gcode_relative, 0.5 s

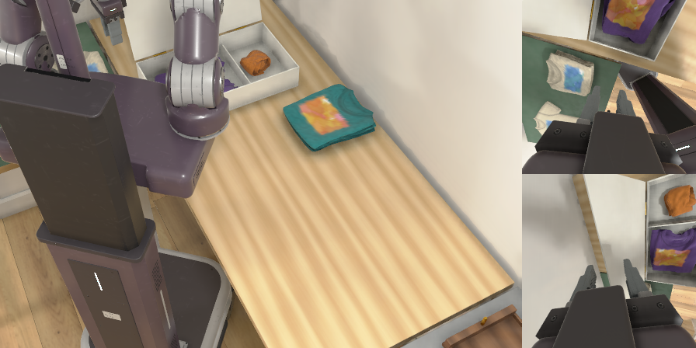R 639 -29 355, 32 29 -90, -68 -59 -43, 52. L 337 133 260, 0 0 -100, -69 -73 0, 32. Base. Camera -839 -555 1313, 61 16 -78, 25 -97 0

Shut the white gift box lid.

T1 G91 G1 X5.4 Y5.0 Z-13.7
